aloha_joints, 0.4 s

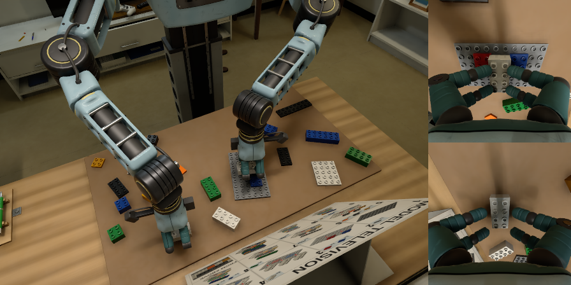R joints 69 37 -90 59 -98 70 32, 566 -293 34, 0 0 -100, -99 15 0, 33, tips 19 -25 110, 19 25 109, -19 25 109, -19 -24 109. L joints 69 -3 -95 58 -106 77 45, 477 -54 40, -1 1 -100, 95 -32 -2, 20, tips 19 18 109, 19 -18 110, -19 -18 110, -19 18 109. Torso joints 737. Base. Camera 879 -294 682, -62 22 -75, 39 92 -5
[1.200, -0.047, -1.654, 1.015, -1.855, 1.340, 0.789, 0.18, 0.019, 0.018, 0.109, 0.019, -0.018, 0.110, -0.019, -0.018, 0.110, -0.019, 0.018, 0.109, 1.211, 0.653, -1.579, 1.038, -1.708, 1.228, 0.560, 0.30, 0.019, -0.025, 0.110, 0.019, 0.025, 0.109, -0.019, 0.025, 0.109, -0.019, -0.024, 0.109, 0.737, 0.000, 0.000, 0.000]

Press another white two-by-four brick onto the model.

[1.194, -0.059, -1.656, 0.994, -1.858, 1.331, 0.782, 0.05, 0.019, 0.007, 0.102, 0.019, -0.001, 0.098, -0.019, -0.001, 0.097, -0.019, 0.002, 0.098, 1.209, 0.653, -1.579, 1.038, -1.708, 1.226, 0.560, 0.30, 0.019, -0.025, 0.110, 0.019, 0.025, 0.109, -0.019, 0.025, 0.110, -0.019, -0.025, 0.109, 0.737, 0.000, 0.000, 0.000]
